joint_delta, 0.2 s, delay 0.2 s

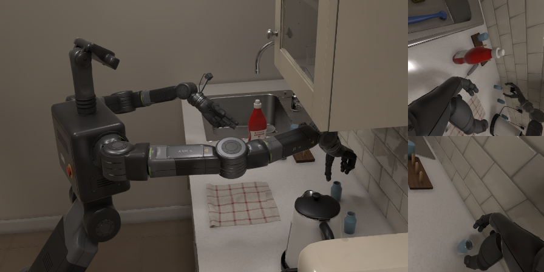R joints 90 31 -72 26 83 -59 -14, 711 -403 1012, 0 0 -100, 99 11 0, 64, tips 15 7 124, 24 86 126, 6 86 125, -10 40 66, -21 39 60. L joints 68 41 -60 98 92 -45 115, 540 16 1099, 0 -100 0, -64 0 77, 64, tips 15 -7 124, 23 -86 126, 6 -86 125, -10 -40 66, -22 -39 59. Torso joints 309. Base. Camera -328 -1443 1875, 41 79 -45, 88 -48 -4

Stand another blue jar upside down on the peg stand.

R455502515497499538486475t500513500i500487500m500487500r500500500l500500500 L500500500500500500500501t500500500i500500500m500500500r500500499l500500500 B500500500
